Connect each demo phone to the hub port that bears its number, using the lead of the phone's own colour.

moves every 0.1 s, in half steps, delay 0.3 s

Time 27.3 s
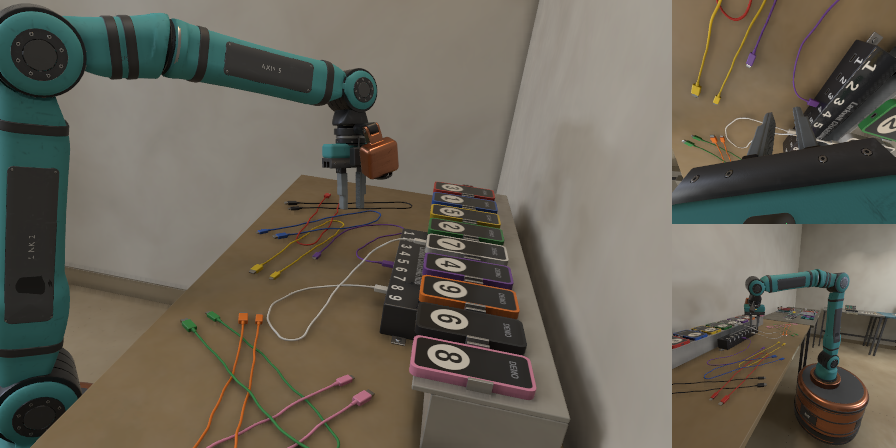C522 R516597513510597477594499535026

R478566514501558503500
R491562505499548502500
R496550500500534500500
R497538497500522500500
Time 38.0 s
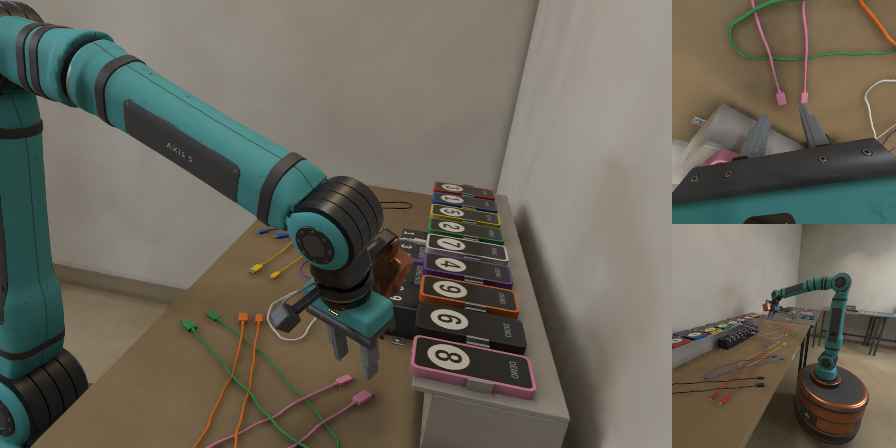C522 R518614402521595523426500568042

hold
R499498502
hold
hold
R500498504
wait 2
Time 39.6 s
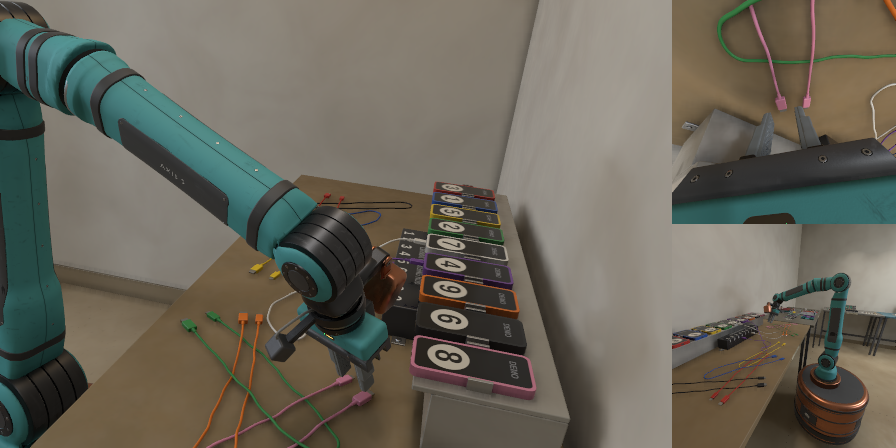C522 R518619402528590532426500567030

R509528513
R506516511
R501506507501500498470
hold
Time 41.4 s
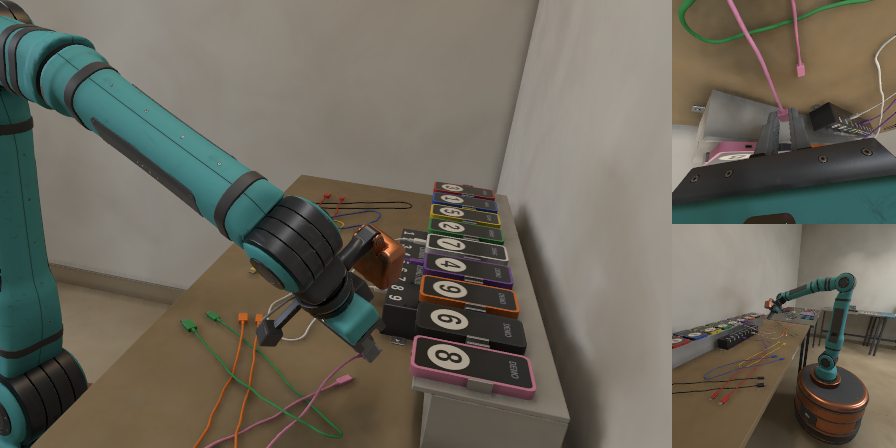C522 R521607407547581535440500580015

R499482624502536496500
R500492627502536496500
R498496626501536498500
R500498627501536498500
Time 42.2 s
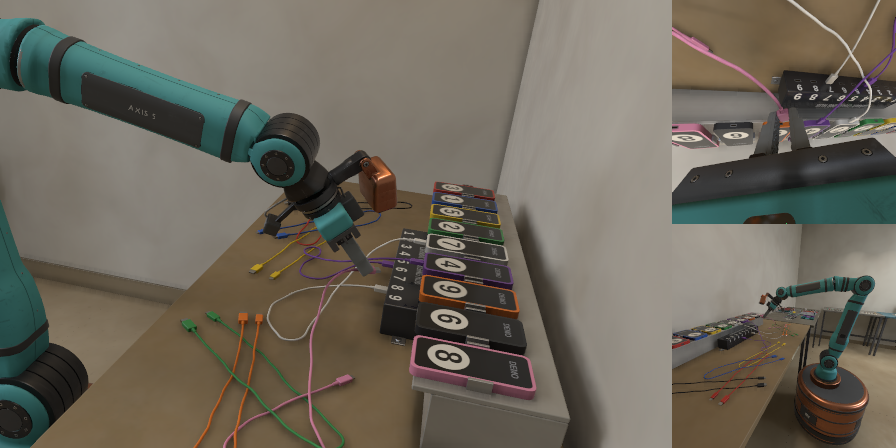C522 R521597446559580511481501598015

R504576559503534499500
R510586526503532499500
R515584505501526498500
R520570496500522500500
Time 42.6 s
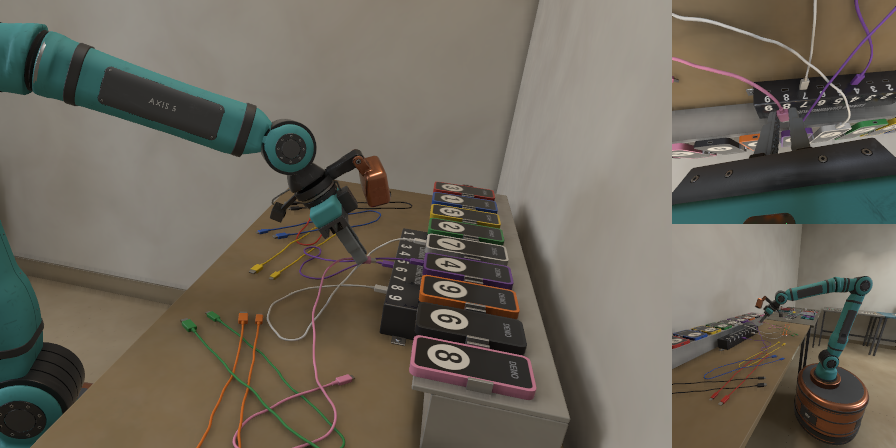C522 R522604465561579498503501600015

R518552495500514500500
R515536496500508500500
R508520497
hold
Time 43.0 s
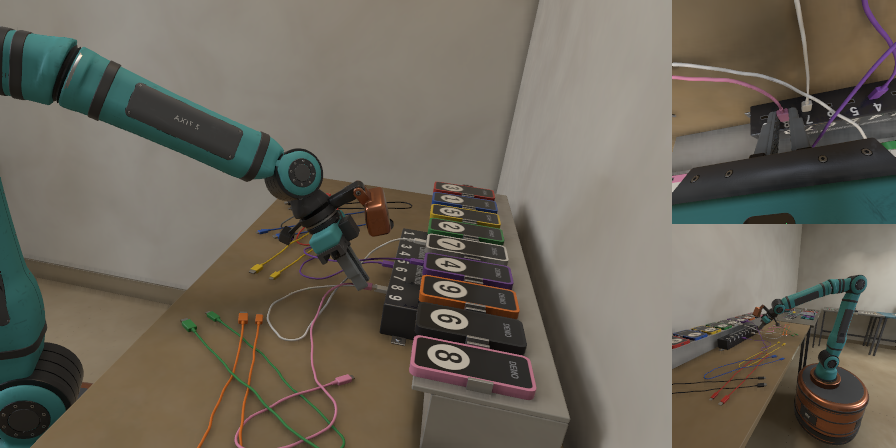C522 R525618466560579489518500598015

hold
hold
hold
hold
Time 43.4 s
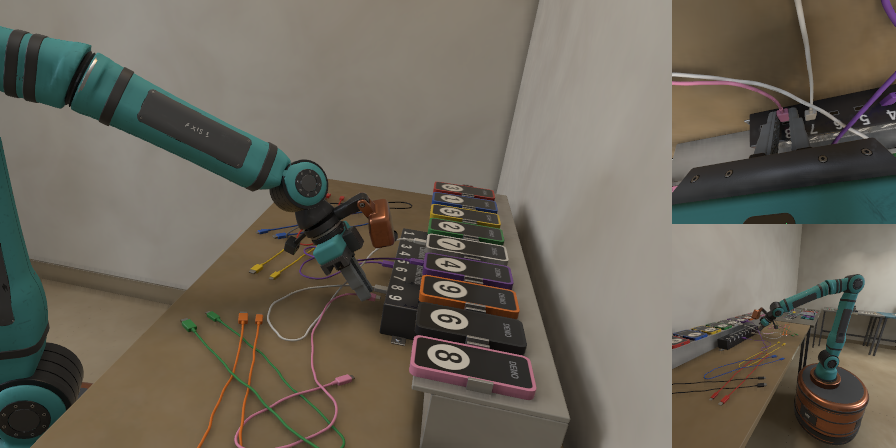C522 R526621466560579487520500598015

R498498499
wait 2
R499498497
R504498495
R509498495500502500500
R511498496
R512498497
R512498497
R512498497
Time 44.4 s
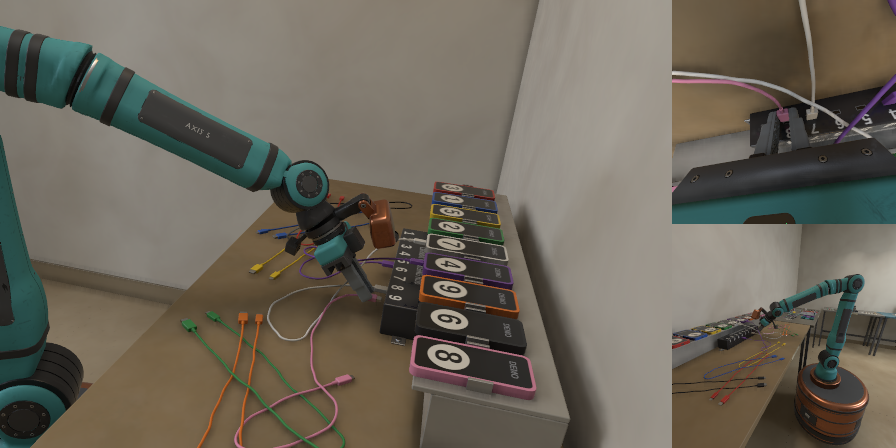C522 R527622465560579487520500598015

R513498495
R513498495
R516498494
R515498496
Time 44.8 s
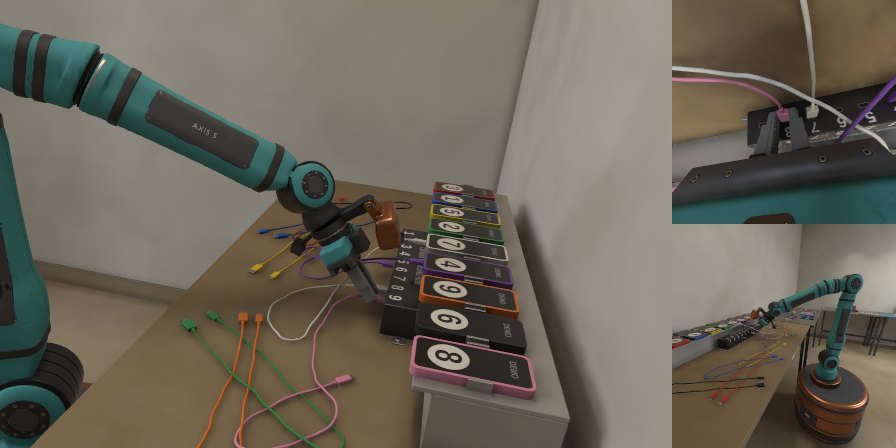C522 R529622465560579487521500598015

R511498496
hold
hold
R503498497
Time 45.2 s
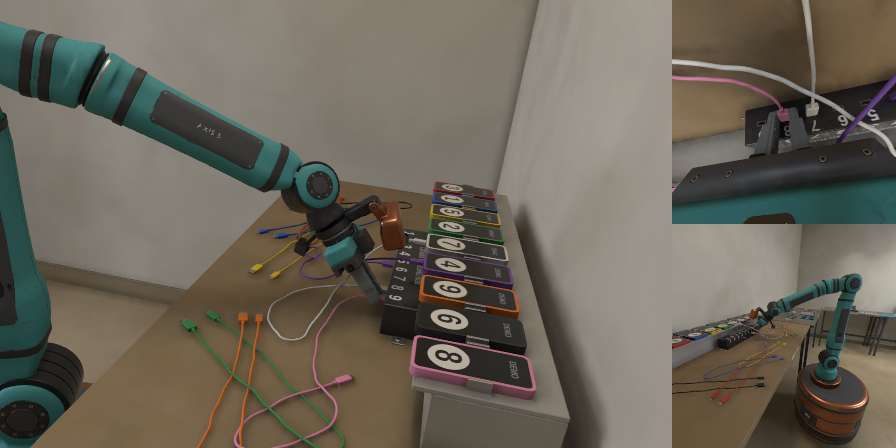C522 R531622465559580487521500598015

R499498497501500498510
hold
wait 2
R496494500
R490480502
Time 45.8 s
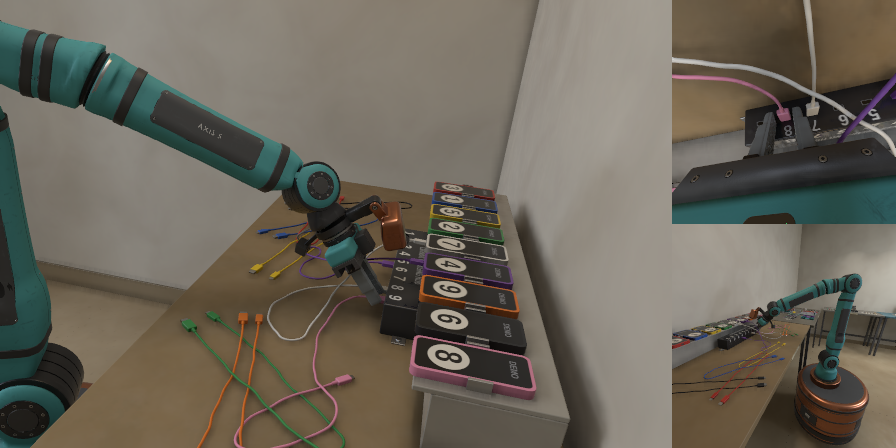C522 R531622464559580487521500598025

R486462502500498500500
R479438502501490503500
R476422496501482507500
R469410477501474512500
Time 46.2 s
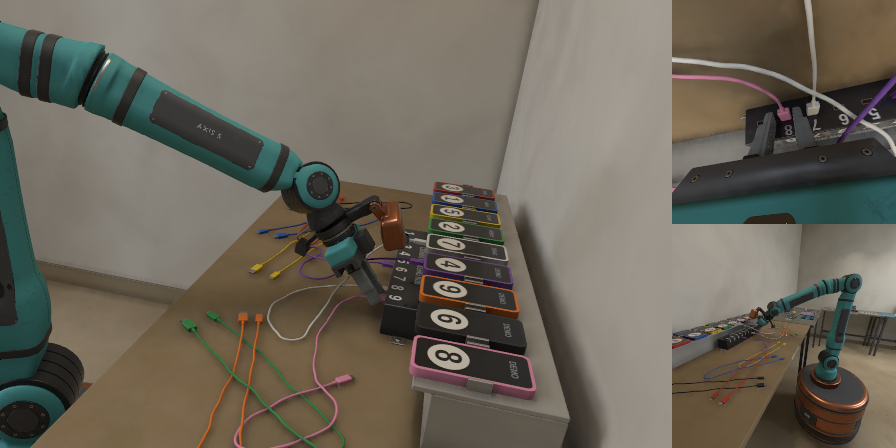C522 R531621465560579487521500598025

R461408456501468513500
R458422424501464513500
R457444401500462515500
R462470384500462515500
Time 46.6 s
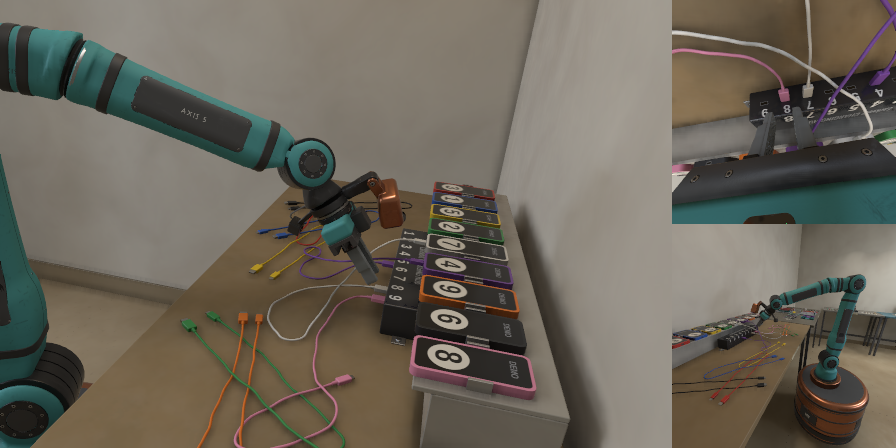C522 R527609464558581493512500599025

R466486377499462517500
R467494373497462516500
R467500373495460515500
R467506373493460515500
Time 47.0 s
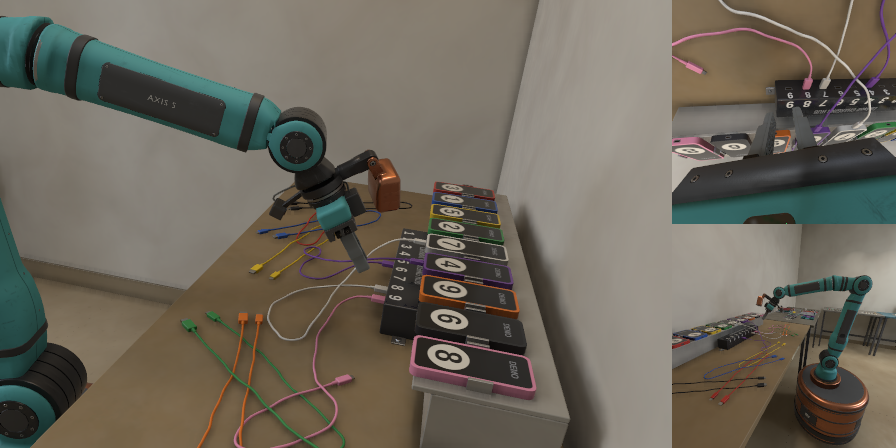C522 R520599448550586505490500600025

R468516376493462515500
R474538398493464516500
R479558425493468515500
R489572457492472512500
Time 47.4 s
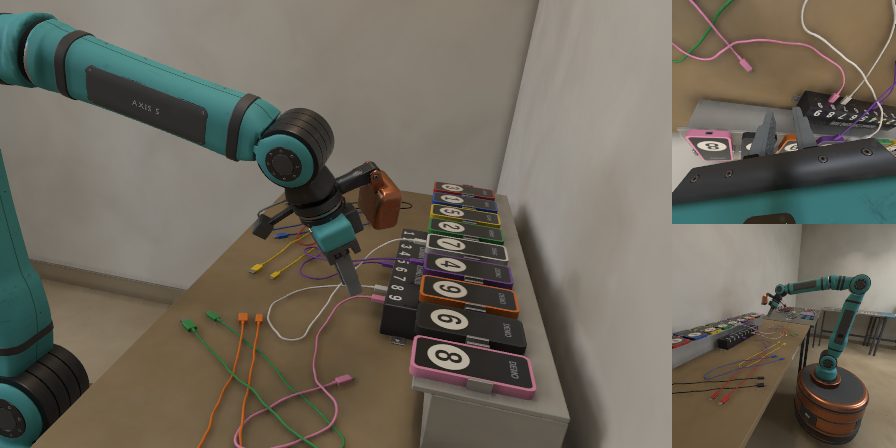C522 R515598427540590514467500594025

R494572480493478510500
R496558494495484506500
R497542501496490505500
R497524501
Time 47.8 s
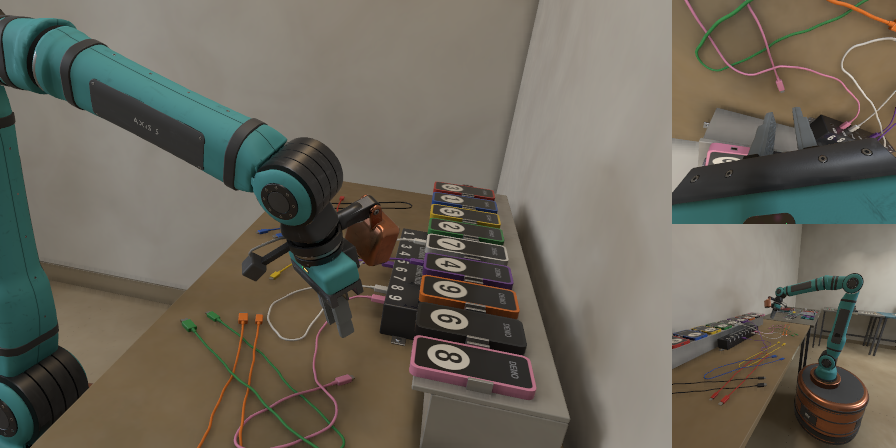C522 R512607412530594518449499586025

hold
hold
R497498501
hold
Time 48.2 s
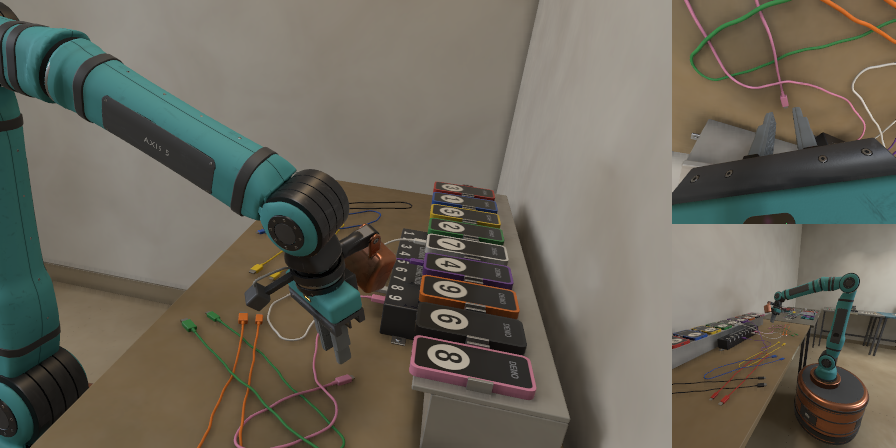C522 R511615411525595518442500582025

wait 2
R501514503502502496500
R506532507504504495500
R508548510505506494500
R512554512505506494500
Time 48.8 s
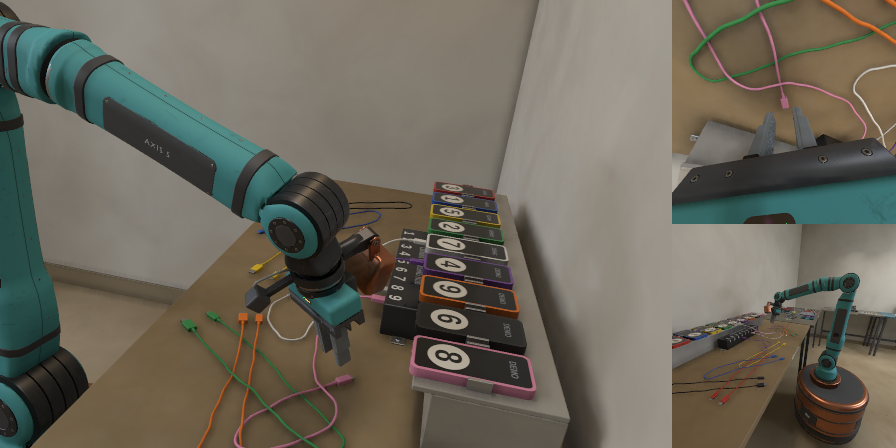C522 R511616411525595518442500582025

R511548509
R509538509
R505520504
hold
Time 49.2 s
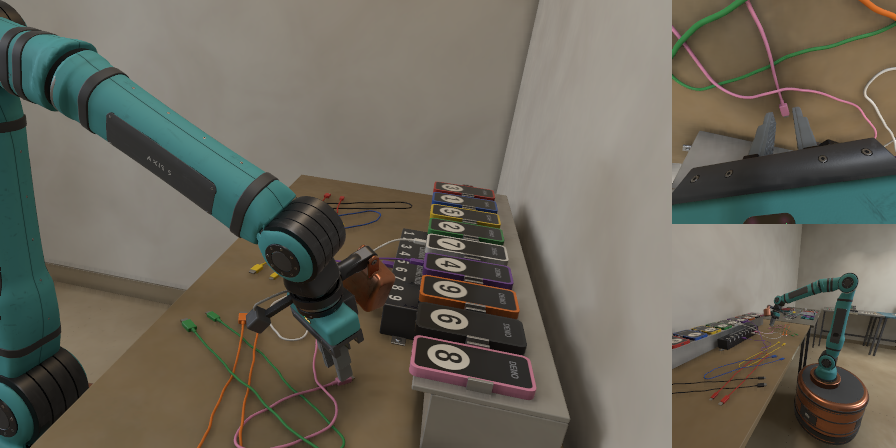C522 R513624413529594519445500584025

R499500502
R499498502501500498475
hold
hold
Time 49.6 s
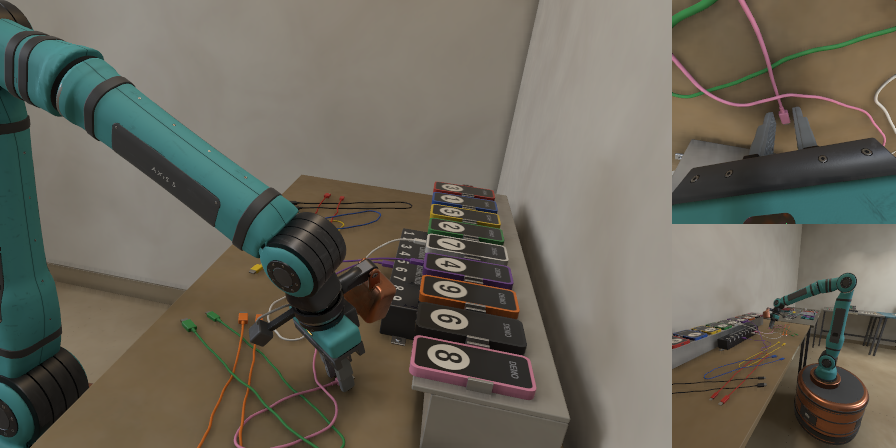C522 R514628413530593520445500584025

hold
hold
R497498501
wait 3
R500482500
R500466500500502500500
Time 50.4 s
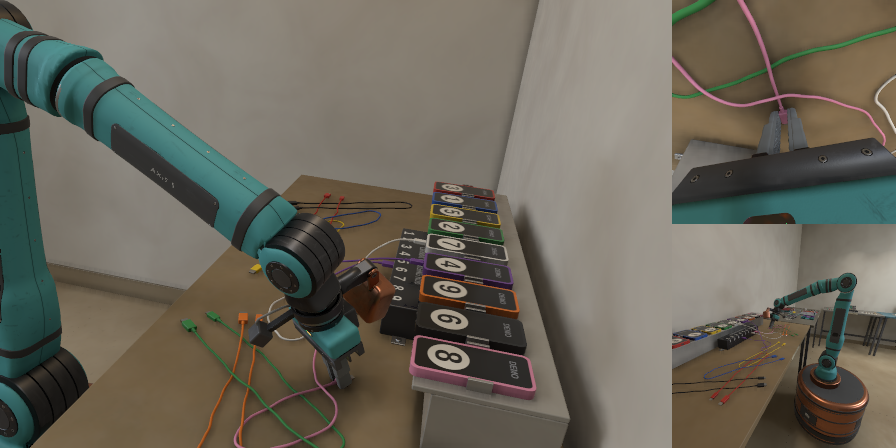C522 R514628414530593520445500584011

R498442499500514500500
R497426501500528500500
R497406497498544499500
R500396491498556499500
R503396473498564499500
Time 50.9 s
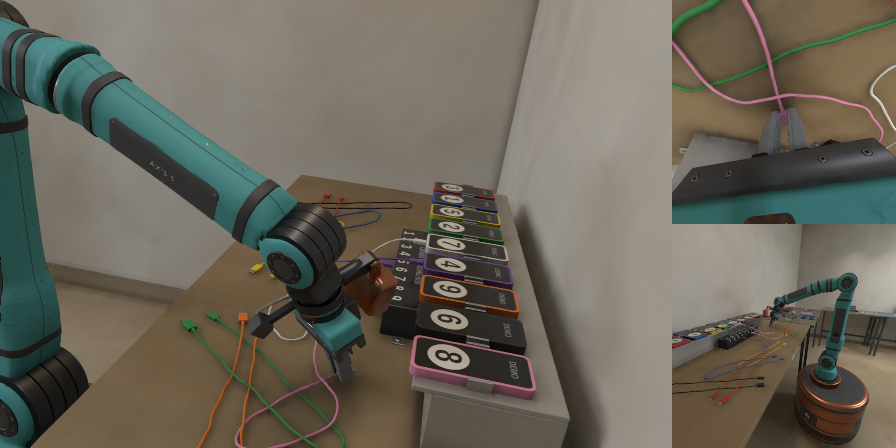C522 R515624413530593519447499585011

R509408456500566500500
R523440440500562500500
R533472436500556500500
R544498447498546499500
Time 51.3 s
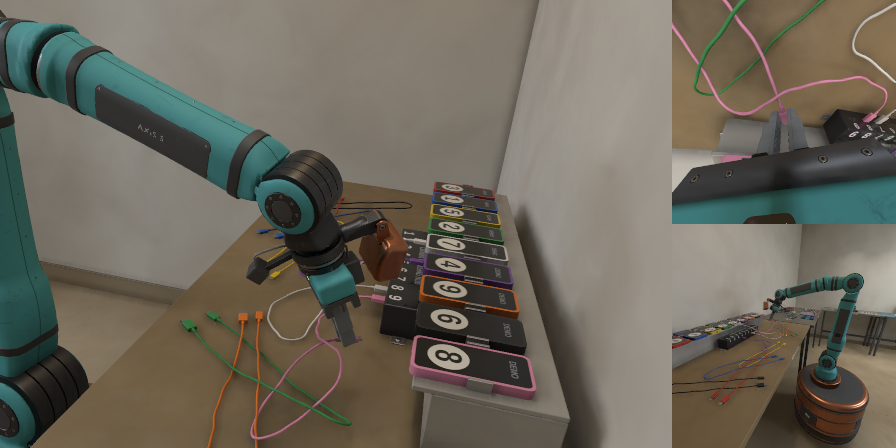C522 R515607412535593509475500597011

R547510464498536499500
R541512481498524499500
R533510491
hold
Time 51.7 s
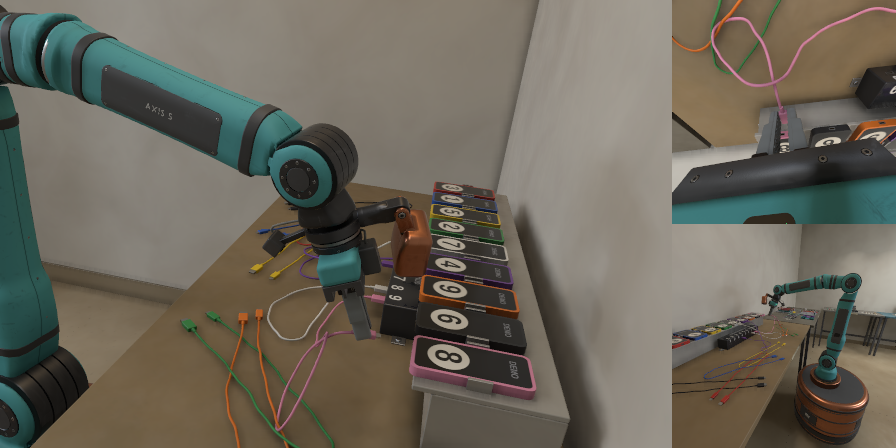C522 R520600401535593497510500600011

R507500499
R500498500
hold
hold
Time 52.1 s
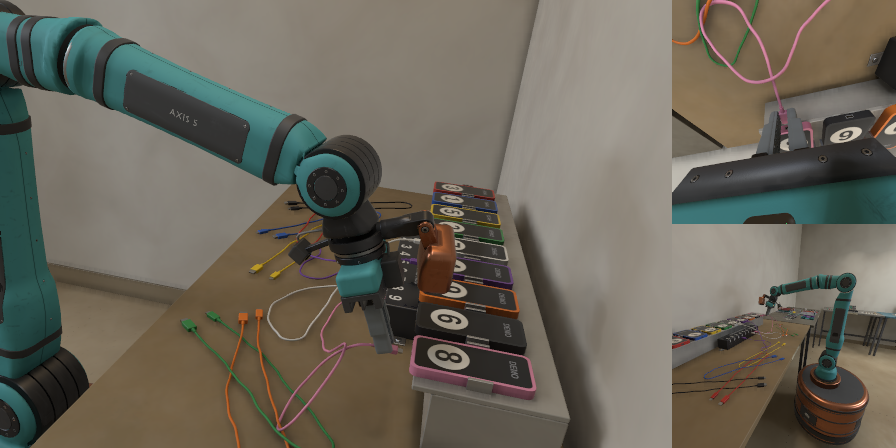C522 R526602399535593492520500598011

hold
hold
R497498503
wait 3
R499498502
R502498501
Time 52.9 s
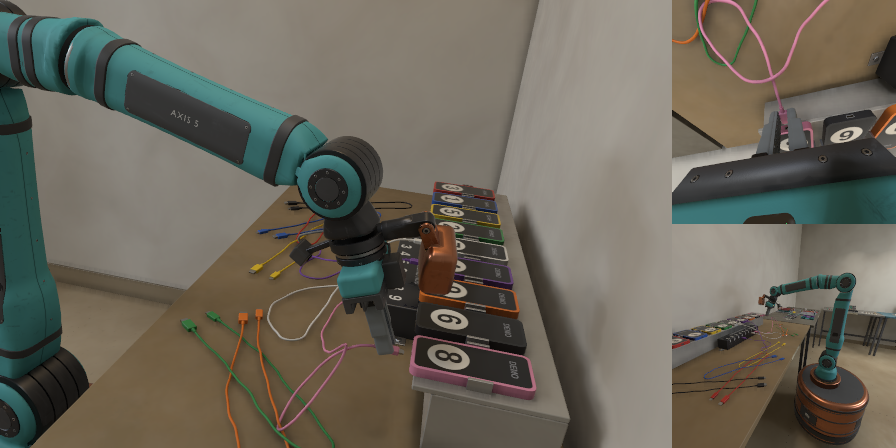C522 R527603399535593492520500598011

R507498499
R510496498
R510496498
R510496498
R510496498
R512498499
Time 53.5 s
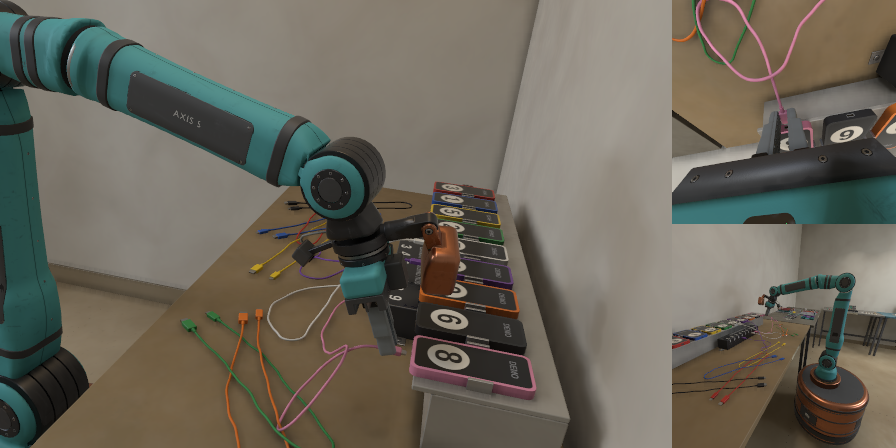C522 R528603399535593493520500598011

R512498499501502498500
R514498498
R516498498
hold
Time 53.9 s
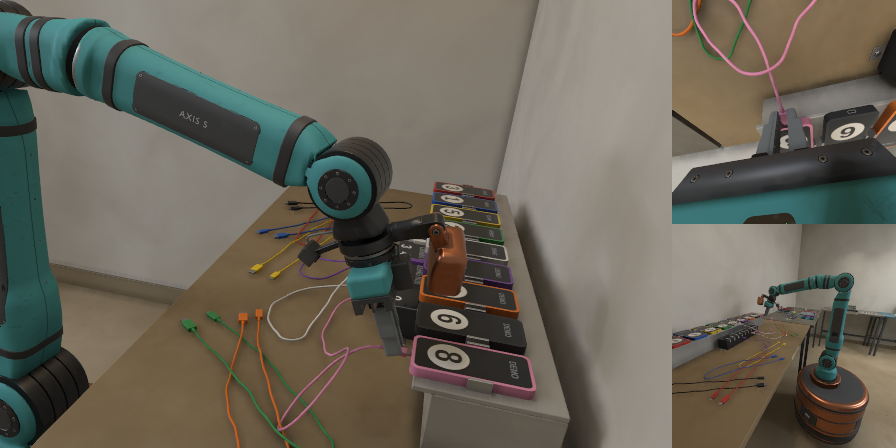C522 R529602398535594493520500598011

R512498497
hold
hold
R503498499
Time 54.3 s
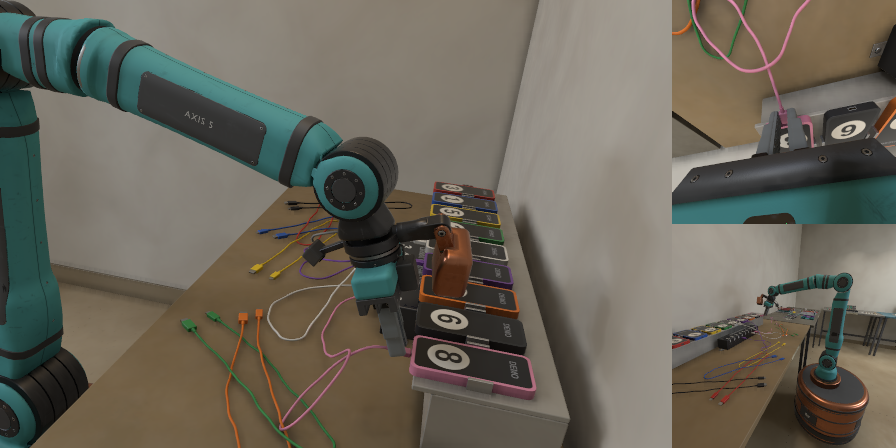C522 R531602398534594493521500598011

R500498500498500495510
hold
R497498501499500497500
hold
R495494502
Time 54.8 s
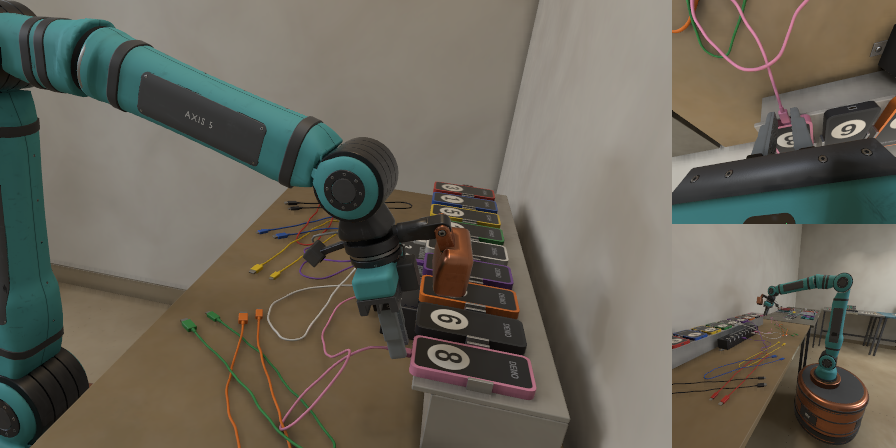C522 R531603398535593493521500598021

R489484504500498500500
R481470509500494500500
R463460523500480500500
R445462539499464502509
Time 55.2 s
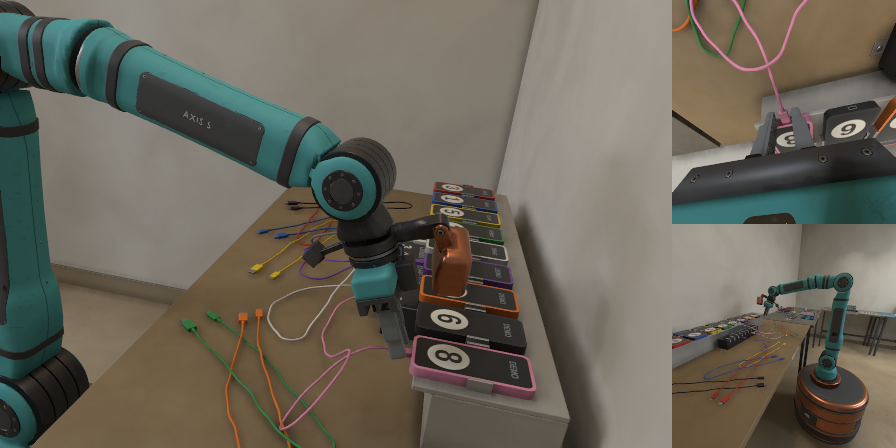C522 R531602398536593493521500598021

R426472557498446504500
R416484569500434504500
R411492576500428504500
R407498579500424504500
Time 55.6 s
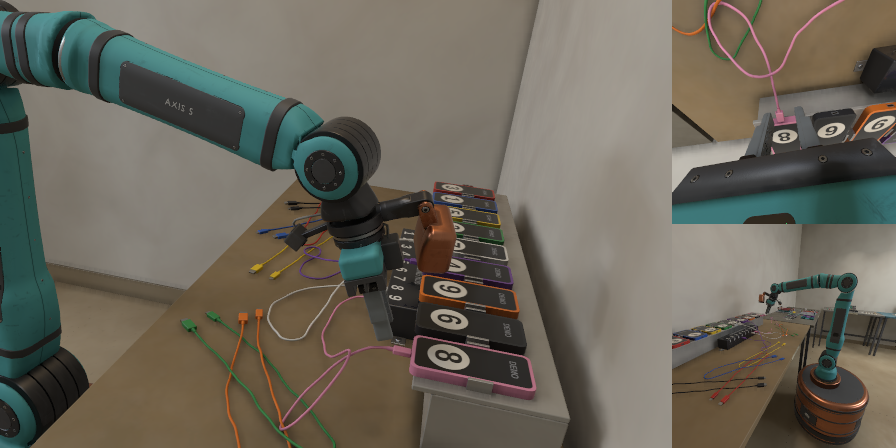C522 R524597402536593497507500600030

R407502579500424504500
R406504581500424504500
R409504580499424506500
R408506581498424505500
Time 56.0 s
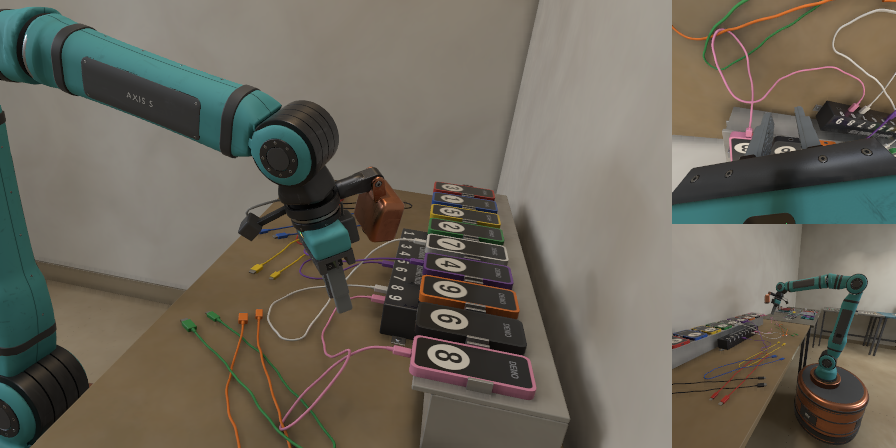C522 R509596415531594511465501594030

R408506581498422505500
R406508581498422504500
R409512580498424504500
R413522575497426503500
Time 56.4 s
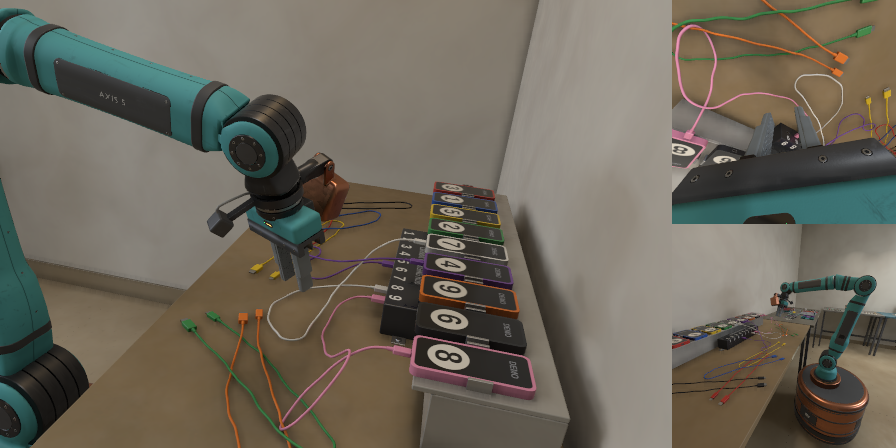C522 R493597429521595522427501568030

R429542560497430503500
R451558541497434503500
R472568523498444504500
R489566510499454502500
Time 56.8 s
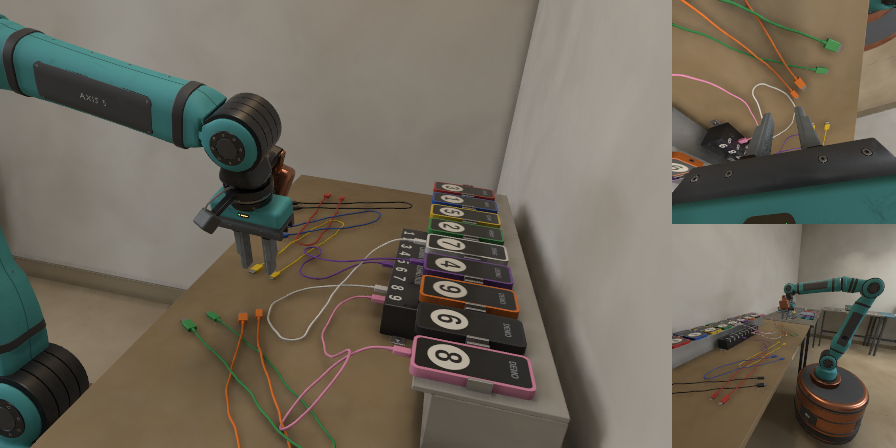C522 R478600442509596526404501529030

R495554502499468502500
R498540499498480499500
R498522499498490499500
R497510501
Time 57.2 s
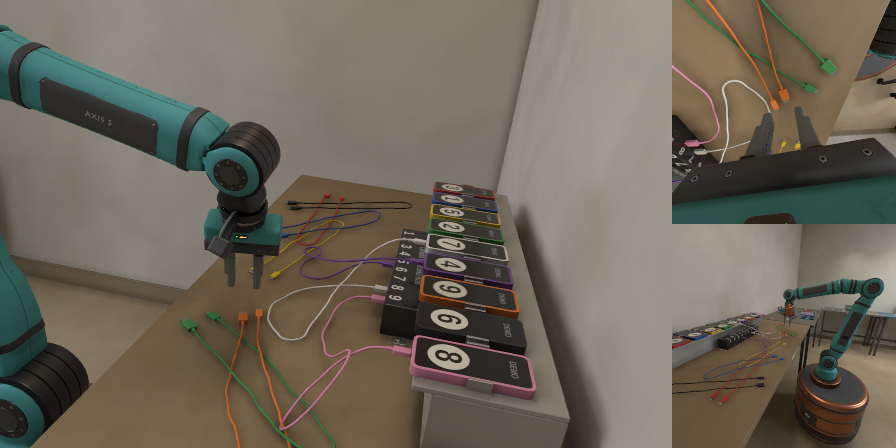C522 R473611446499596526400500497030

R497502501500498500500
hold
hold
R499516497498500499491
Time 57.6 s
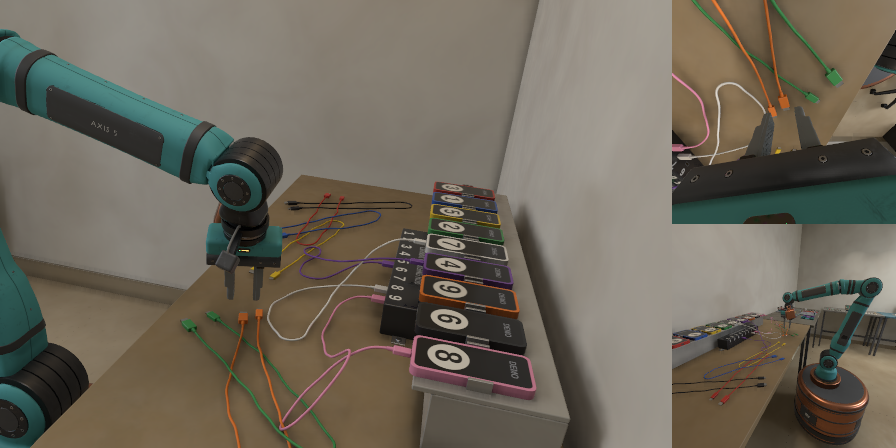C522 R473615446498597525400500490030

R500534496496498500500
R500552496494496499500
R498556499492496499500
R497552501
R498540505
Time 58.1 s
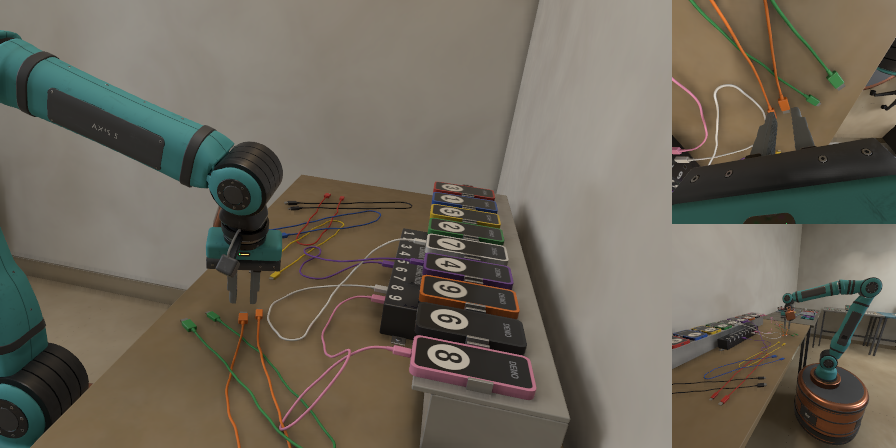C522 R473618445497597524401500489021

R497524512
R495510520
hold
R498498510
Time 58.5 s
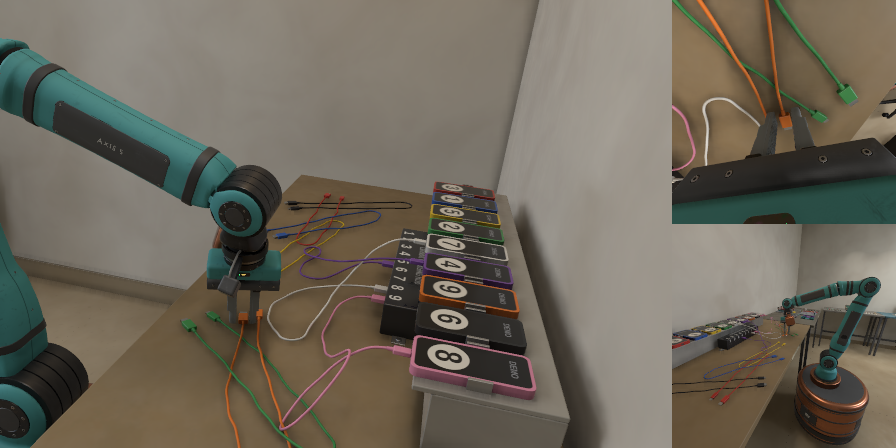C522 R473627446497598521401500488021

hold
R499498502500500500479
hold
hold
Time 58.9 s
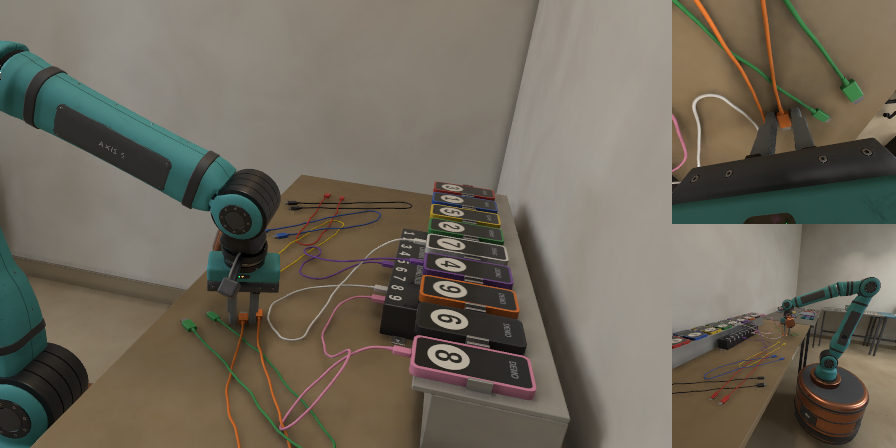C522 R473629448498598521401500488021

hold
hold
R498498499
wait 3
R498480499500502500500
R498460499500506500500
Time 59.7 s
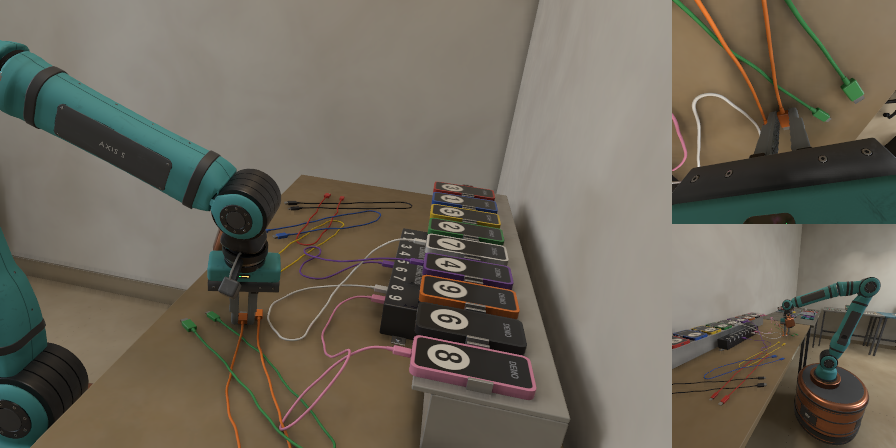C522 R473629448497598521401500488015

R498434499500520500500
R500416500502536501500
R507402503503556499500
R520394505503568499500
R542398508503574499500
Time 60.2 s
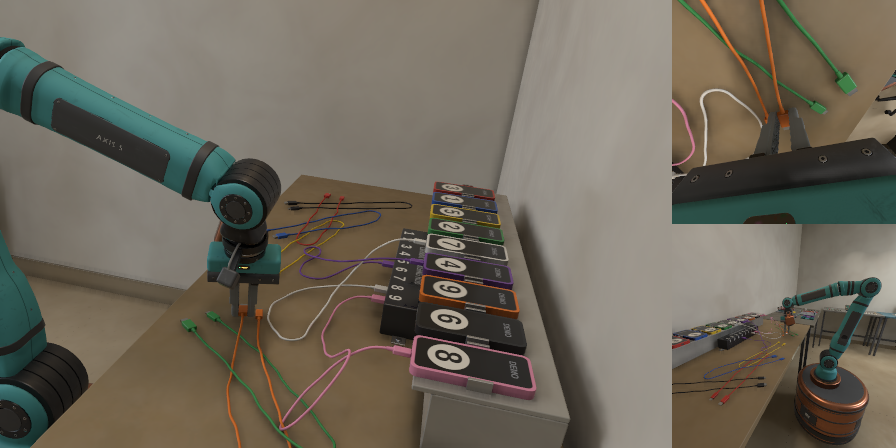C522 R473623448498598521400500492015

R567410513503576499500
R588436518503576499500
R604460523503576497500
R613482523502578496500
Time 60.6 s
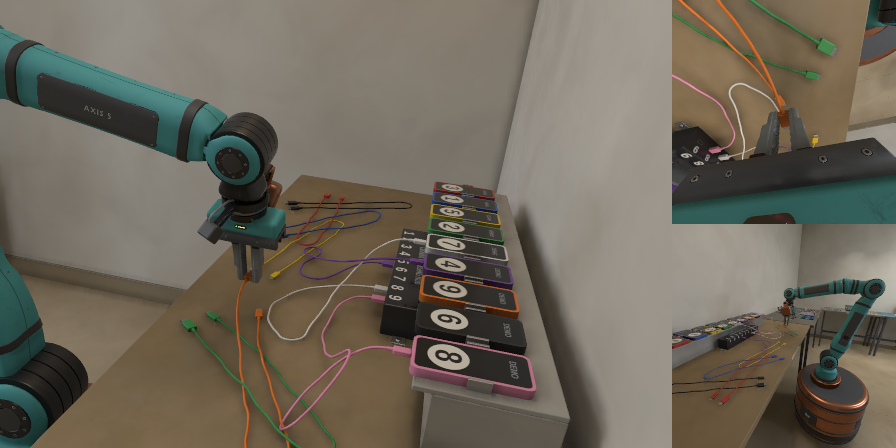C522 R476606449506598521404500529015

R615494523502578496500
R615504523502578496500
R613512523502576495500
R601536519501576494500
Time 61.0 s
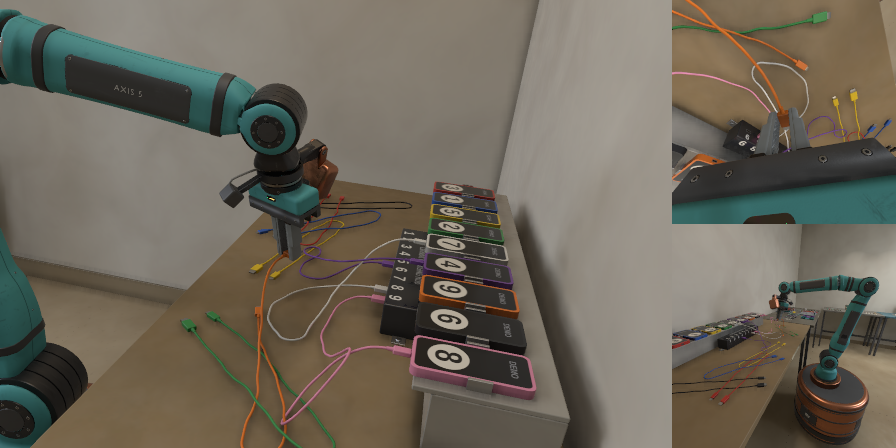C522 R493598452516597517427499568015

R583560516500576496500
R555580510500572496500
R533588504500566496500
R521582498500556496500
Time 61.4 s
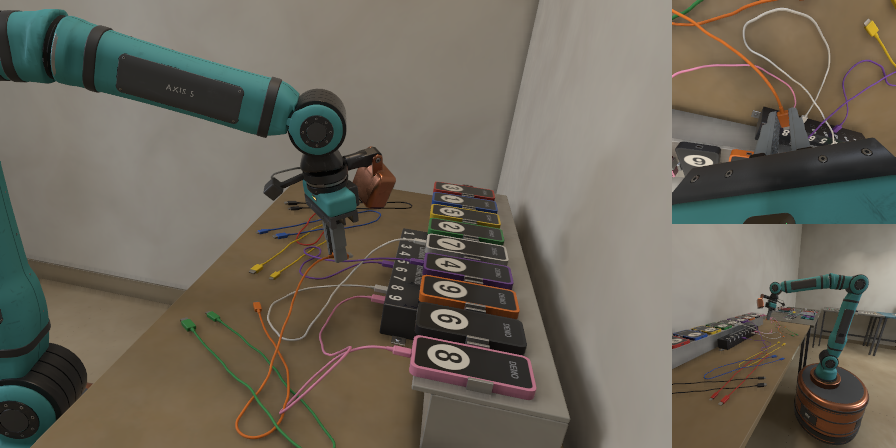C522 R513600456523597509466499594015

R520570496499546497500
R518554495498532499500
R515540496500518500500
R508522497
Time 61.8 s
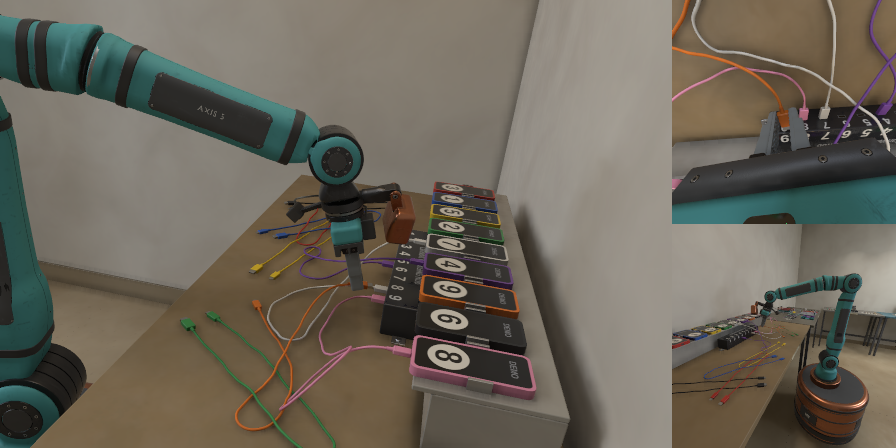C522 R521614457527596499506500600015

hold
hold
hold
hold
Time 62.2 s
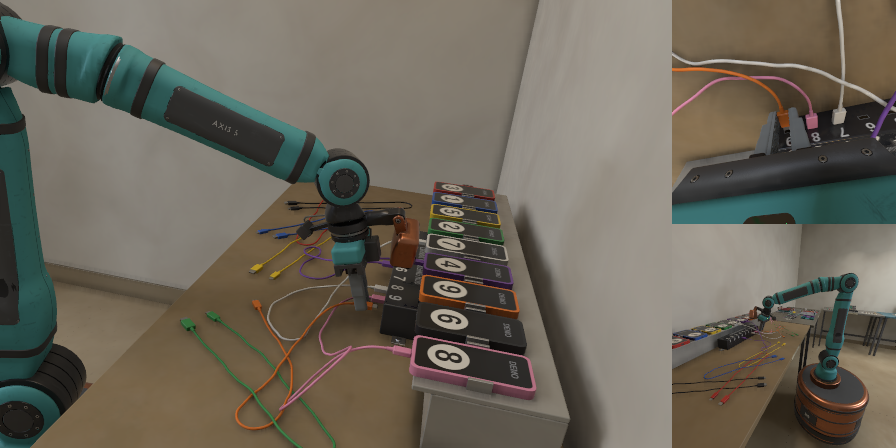C522 R524622457527596495520500598015

R503498499
R508498497
R511498496
R512498497
R511498496
R512498497
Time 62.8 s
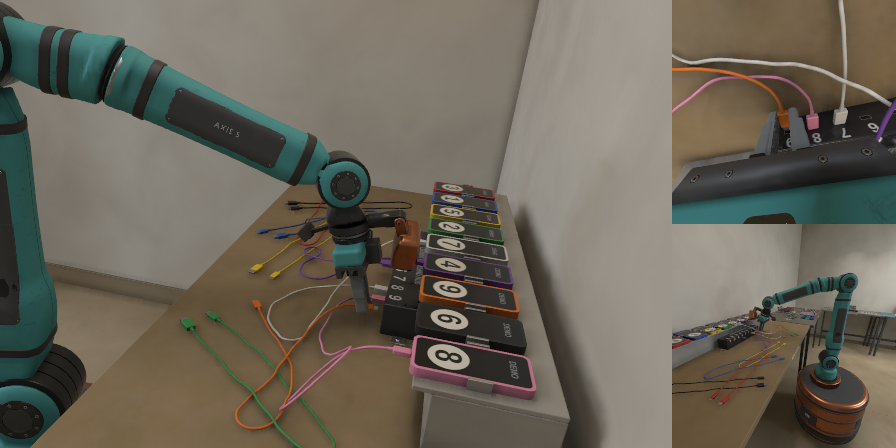C522 R525623457527596495520500598015

R512496497
R514498498
R515498496
R518498495
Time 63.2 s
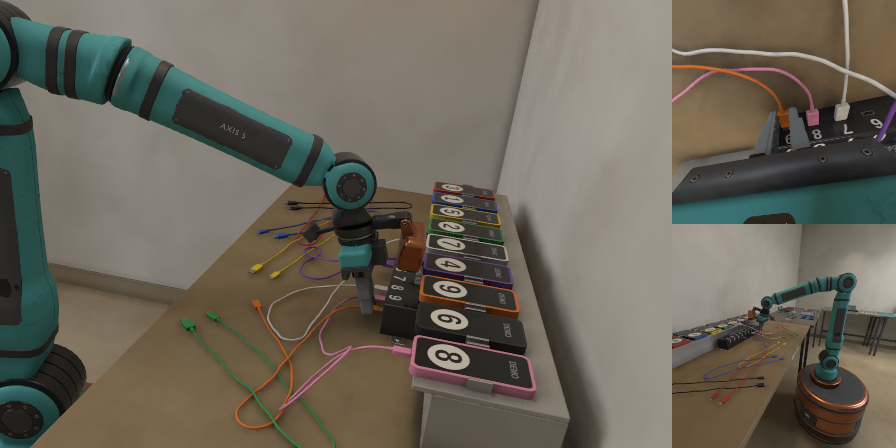C522 R527623456527596495520500598015

hold
hold
R505498498
R500498500498500495510
